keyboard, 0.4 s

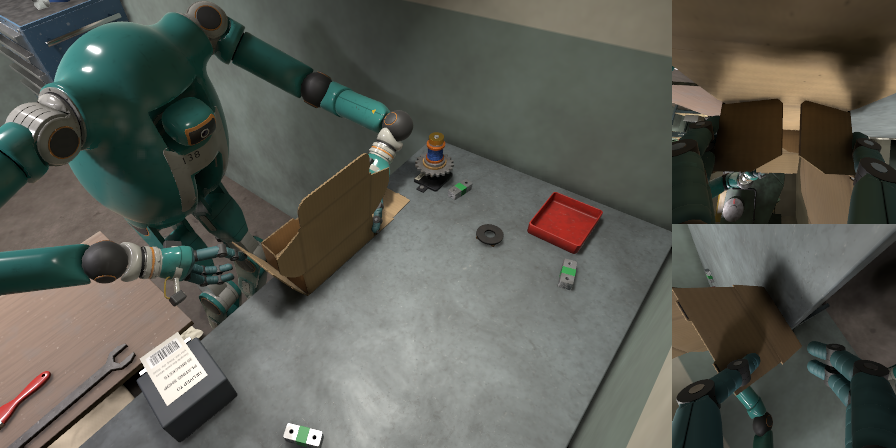R -286 687 555, 75 56 35, -62 78 7, 51, tips 0 -35 145, 12 33 146, -12 34 147. L -45 728 721, -55 54 -63, 76 0 -65, 126, tips 0 81 143, 12 -72 145, -12 -75 145. Base. Camera 1614, -7 72 69, 99 10 0

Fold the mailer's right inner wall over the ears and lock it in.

R> d15 r10 w5 k7 q3 l1 L> a1 x4 thumb 0 1 -1
